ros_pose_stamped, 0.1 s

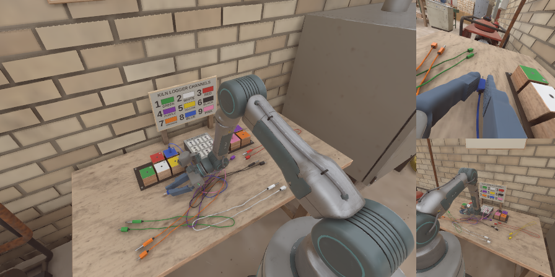R 579 207 48, 17 92 -36, 98 -18 1, 12. Base. Camera 45 324 760, 66 -40 -64, -54 -84 -3
pose: {position: {x: 0.5792, y: 0.2071, z: 0.0478}, orientation: {x: -0.630, y: -0.532, z: -0.436, w: 0.359}}
gripper: {position: 0.0125}
base: {forward: 0.0000, left: 0.0000, turn_left: 0.000}

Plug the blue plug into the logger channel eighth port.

pose: {position: {x: 0.5857, y: 0.1869, z: 0.0653}, orientation: {x: -0.639, y: -0.531, z: -0.393, w: 0.395}}
gripper: {position: 0.0000}
